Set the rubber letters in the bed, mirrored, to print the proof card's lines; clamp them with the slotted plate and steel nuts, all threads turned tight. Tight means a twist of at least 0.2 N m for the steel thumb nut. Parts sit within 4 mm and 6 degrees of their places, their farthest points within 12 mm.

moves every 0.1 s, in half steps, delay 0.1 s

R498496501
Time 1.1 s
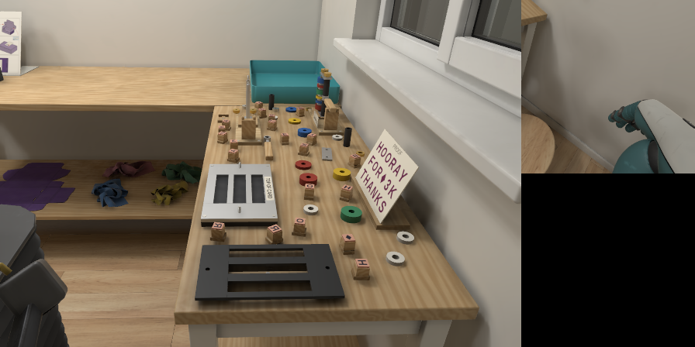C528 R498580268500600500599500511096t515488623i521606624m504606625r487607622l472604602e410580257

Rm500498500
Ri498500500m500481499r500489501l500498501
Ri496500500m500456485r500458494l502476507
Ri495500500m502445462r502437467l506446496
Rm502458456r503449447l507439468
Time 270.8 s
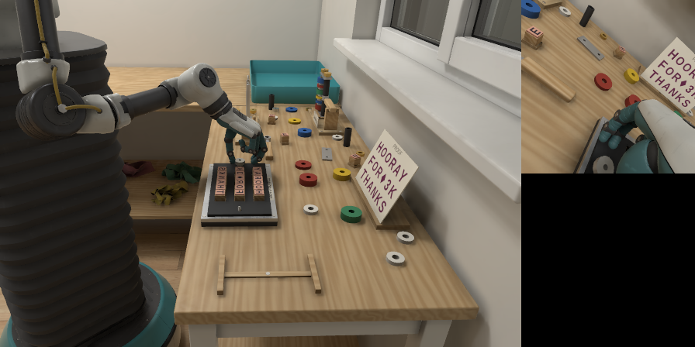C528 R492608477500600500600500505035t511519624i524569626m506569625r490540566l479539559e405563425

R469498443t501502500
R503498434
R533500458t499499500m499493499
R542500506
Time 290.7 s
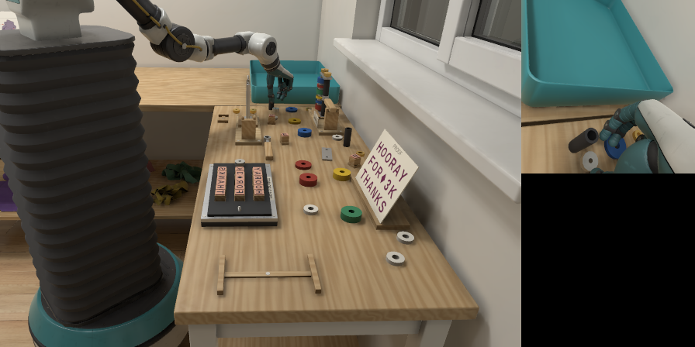C528 R516607600500600500563500578034t515522625i524571625m507571625r490540566l478539559e439548533

hold
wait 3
R497508497501498498500
R497522497
R497534497
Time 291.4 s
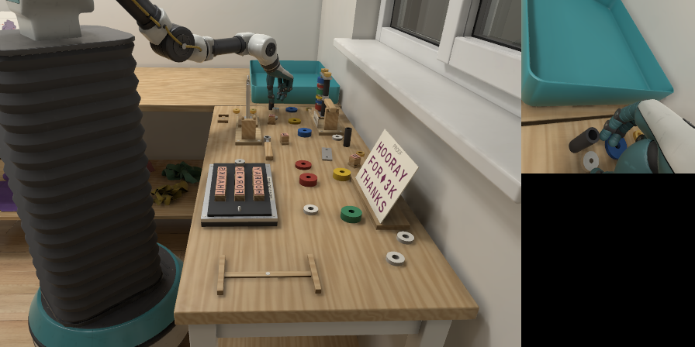C528 R516608600500600500562500578034t515522625i524571625m507571625r490540566l478539559e439548533

R498532499
R498524499
R498516499
hold
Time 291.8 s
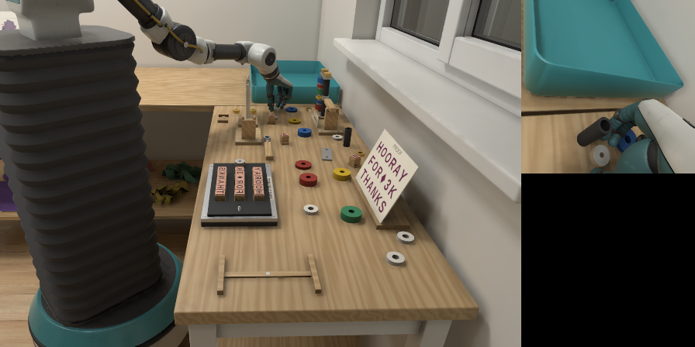C528 R516615599500600500562500579034t515522625i524571625m507571625r490540566l478539559e440547533

hold
R498496501
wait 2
Rt500506499i500496500m499495500
hold
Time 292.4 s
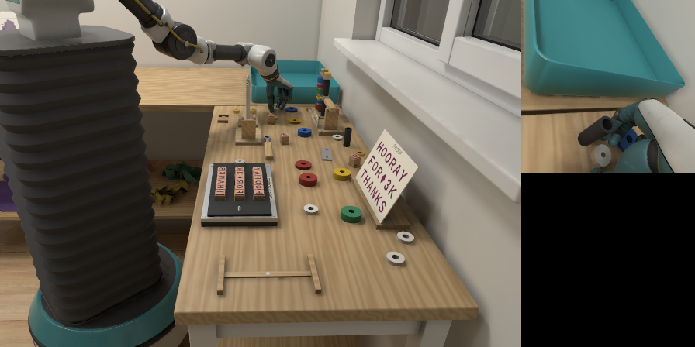C528 R516615599500600500562500579033t515523625i524571625m507571625r490540566l478539559e441547533

Ri500496500m500495500
Rt499503500i500496500m500495500
Rt499503500i500496500m500495500
Rt500498500i500496500m500495500
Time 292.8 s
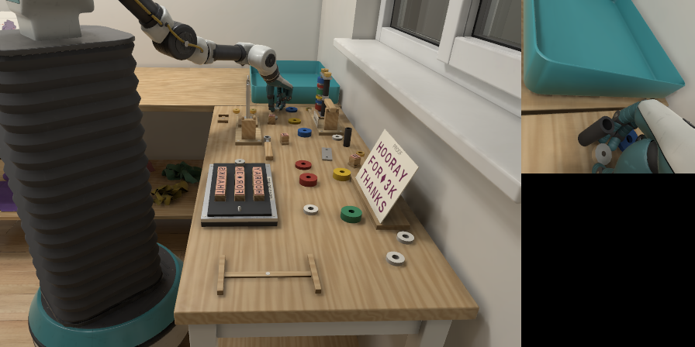C528 R516615599500600500562500579022t515528624i524565625m506565625r490540566l478539559e441547533

Ri500496500m500501500
Rt500498500i500495500
Ri500495500
Rt500504499i499499499m500497499
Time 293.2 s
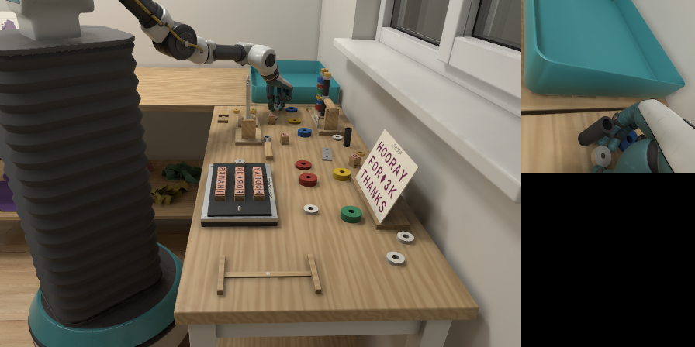C528 R516615599500600500562500579022t515525624i524561626m506565625r490540566l478539559e441547533

Rt501509498i499499499m500494498r500500498l501501498
Rt501508499i499500499m500495499r500500497
Rt501506499i499498499l501500497
Rt500506499i499496499m500497499r500500497l500500497
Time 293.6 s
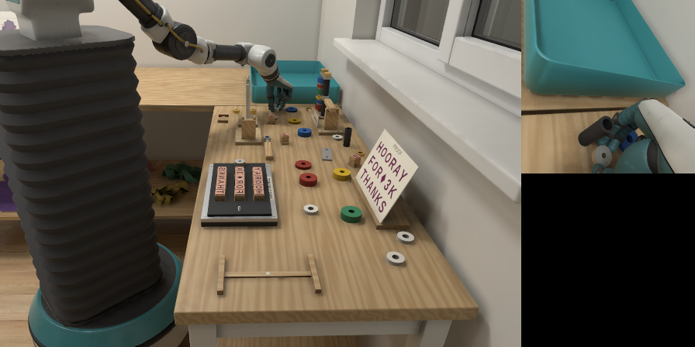C528 R516615599500600500562500579019t515528624i524562625m506562625r490540564l479539558e441547533

Rt500508498m500496498r500500497
Ri500495499r500500497l500500498
R498484499t501509498m500495499r500500497l501501498
R498464499l501501498
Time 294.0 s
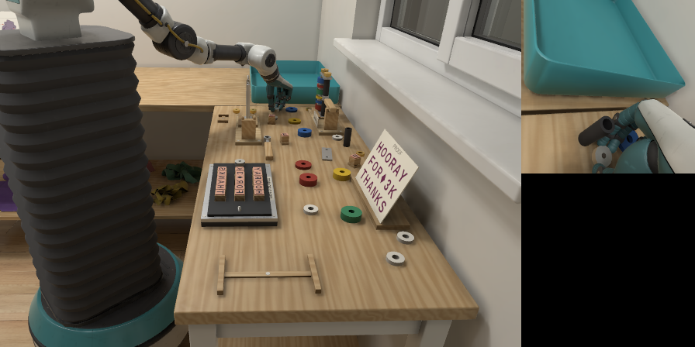C528 R516615599500600500562500579019t515528624i524561625m506562625r490540560l479539555e441547533

R500442485500498500500r500501497l500501498
R504424459500494500500
R510432424500490500500t500510498m499495498l500501498
R515458392500486500500t500512497i499495498m499494497r499501499
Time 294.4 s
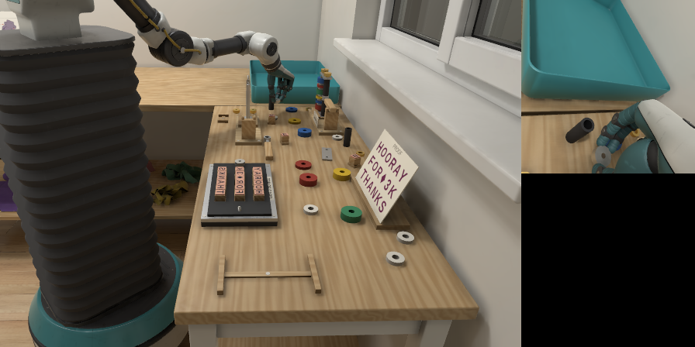C528 R517604594500600500560499580019t515528624i524561625m507562625r490541557l479541552e439550529

R517484376498484499500t501513497i499494498m499493497l500501499
R517494378498484499500t501514496m500493497r500501499
R513494398499488502500r500502499
R509494428499492502500t501511497i499495499m500494498
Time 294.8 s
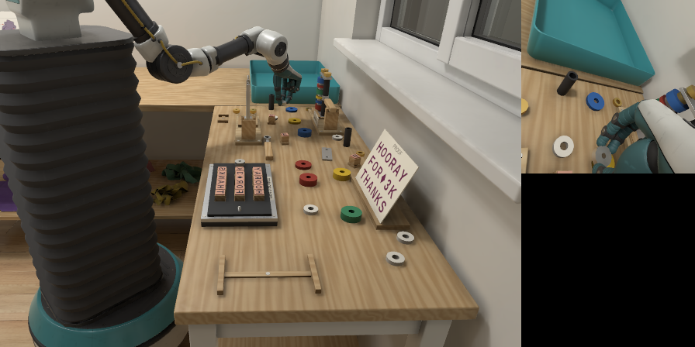C528 R521601570501600500551500586018t515528624i524561625m506561625r490542556l478542551e441558511

R504494457500494500500t501509498i499496499m500495498
R501496484
Rt500509498
hold
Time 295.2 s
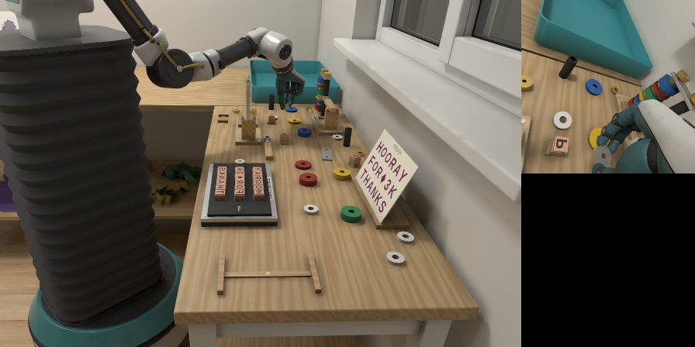C528 R522600562501600500548500588018t515528624i524561625m506561625r490543556l478542551e443559501

hold
B500500499
B497502491
B491505475
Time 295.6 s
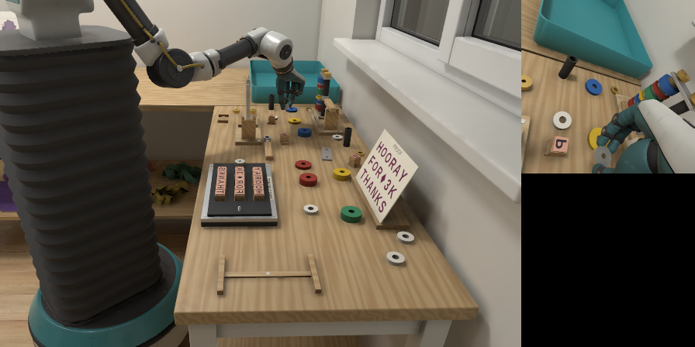C528 R522600562501600500548500587018t515528624i524561625m506561625r490543556l478542551e444559501

R494494500500500500500 B485509457
B481512443
B478515435
B477515433
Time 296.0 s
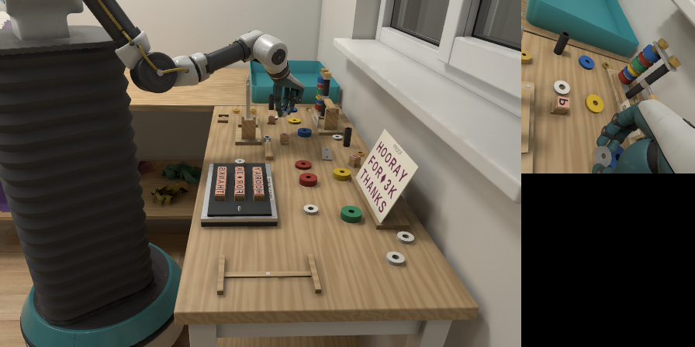C528 R519600540500600500560500580018t515528624i524561625m506561625r490543556l478542551e434559491

B477515434
B481512443
B486509457
B491505474
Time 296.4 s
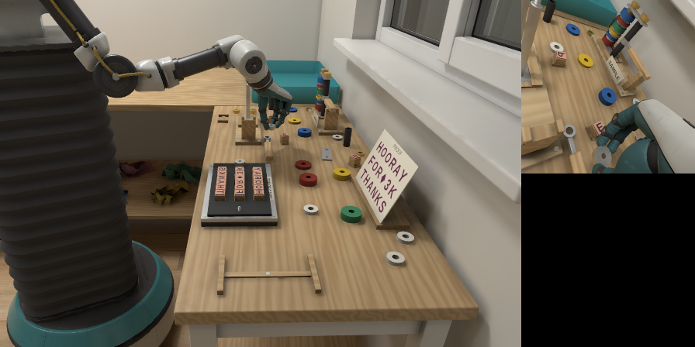C528 R509600512501600500573500568018t515528624i524561625m506561625r490543556l478542551e417559479

hold
R504500501
hold
hold
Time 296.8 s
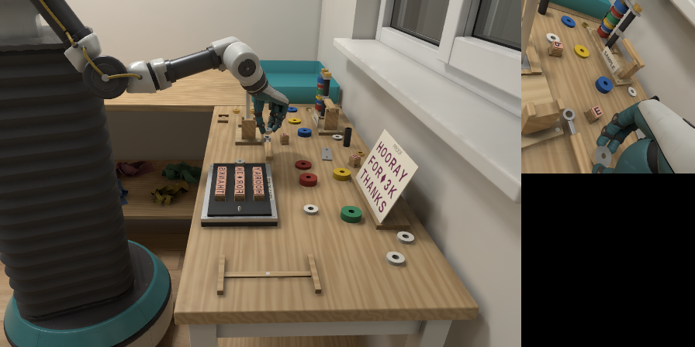C528 R508600507500600500575500566018t515528624i524561625m506561625r490543556l478542551e413559476

hold
hold
hold
hold
